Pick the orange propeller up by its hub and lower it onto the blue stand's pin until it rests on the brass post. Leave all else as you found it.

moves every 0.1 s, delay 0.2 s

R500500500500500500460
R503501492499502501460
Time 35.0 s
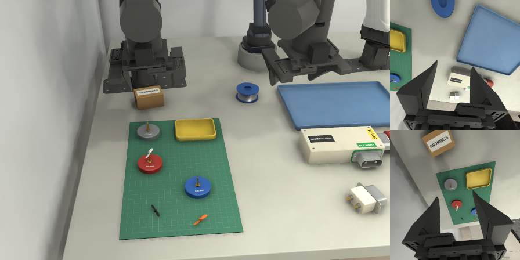C538 R481599410500600504598500519075 L546599417499600500599501516075

R508503479497505502460
R513506463494511503473
R519508452492516503500
R522510445491520504500
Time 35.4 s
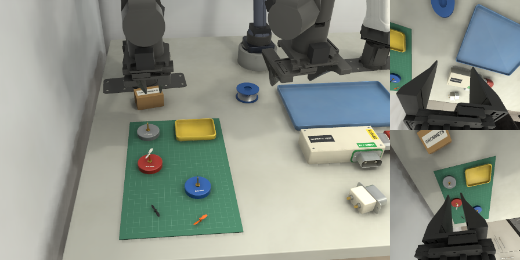C538 R484600404498600501599502512015 L546599417499600500599501516075

R524511442491522505500
R525512440490522505500
R525512441490522504500
R525513443491522505500
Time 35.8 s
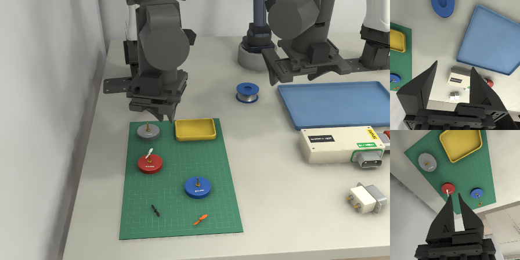C538 R492604383491599492598508483015 L546599417499600500599501516075

R524514447493522505500
R522517453494521505500
R519520459494519505500
R515525467495515504500
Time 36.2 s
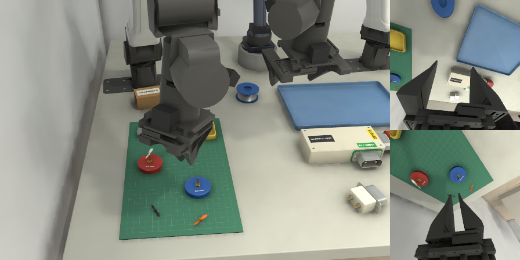C538 R502609361481597485586510451015 L546599417499600500599501516075

R510532478497509503500
R506532487498505502500
R504527493
R502519498
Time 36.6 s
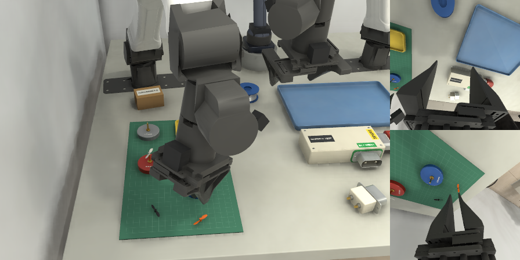C538 R505618353476596484580510441015 L546599417499600500599501516075

hold
R500510501
hold
hold
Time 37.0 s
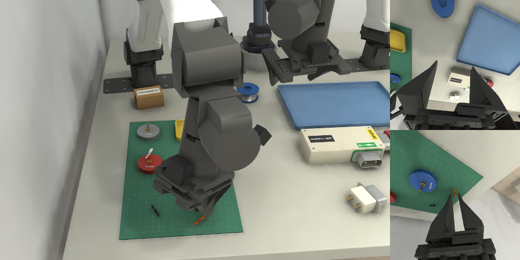C538 R506621352477596483580509440015 L546599417499600500599501516075

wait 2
R496509496501501500500
R493509491500501499500
R495511494501500499500
R496512498501500500500
R498509500501500500500
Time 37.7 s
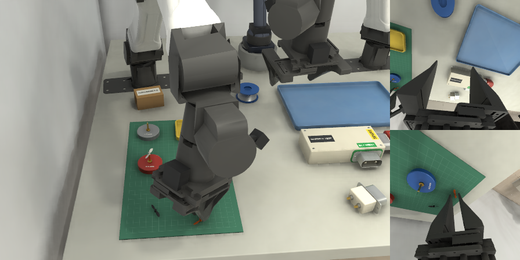C538 R504623351477596484579509440015 L546599417499600500599501516075

R498507500
R498507500
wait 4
R499505500501500500490
R499502500500500500500
R499502500
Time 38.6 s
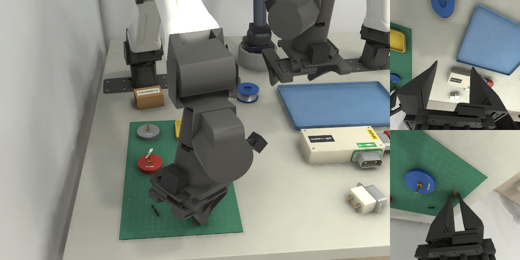C538 R504624351477596484579509440004 L546599417499600500599501516075

hold
hold
R498484498498505500500
R498466498496511500500
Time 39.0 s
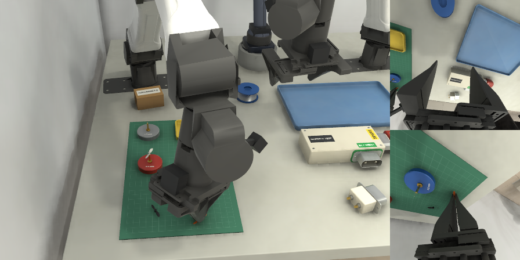C538 R504624351477596484579509440003 L546599417499600500599501516075

R499453504494520501500
R500450512493527501500
R496462523492530501500
R495479532493528500500
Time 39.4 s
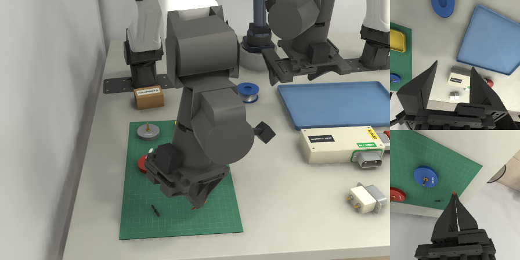C538 R503612354472595488562509422003 L546599417499600500599501516075

R495495535495522500500
R498504528497515501500
R502513518499509502500
R503517509501504502500
